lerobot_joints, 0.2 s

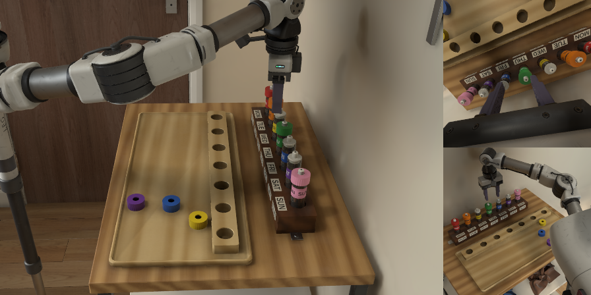R joints 14 105 -85 67 -78 100 -134, 817 218 189, 1 0 -100, -15 99 0, 51. Torso joints 600. Base. Camera 939 -804 696, -20 83 -53, 97 25 2
{"j1.pos": 14.3, "j2.pos": 105.3, "j3.pos": -84.7, "j4.pos": 67.4, "j5.pos": -78.1, "j6.pos": 100.3, "j7.pos": -133.7, "grip.pos": 47, "t1.pos": 600.0, "forward.pos": 0.0, "left.pos": 0.0, "turn_left.pos": 0.0}

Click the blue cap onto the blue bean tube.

{"j1.pos": 23.7, "j2.pos": 105.3, "j3.pos": -82.4, "j4.pos": 80.5, "j5.pos": -76.3, "j6.pos": 99.7, "j7.pos": -129.6, "grip.pos": 47, "t1.pos": 600.0, "forward.pos": 0.0, "left.pos": 0.0, "turn_left.pos": 0.0}
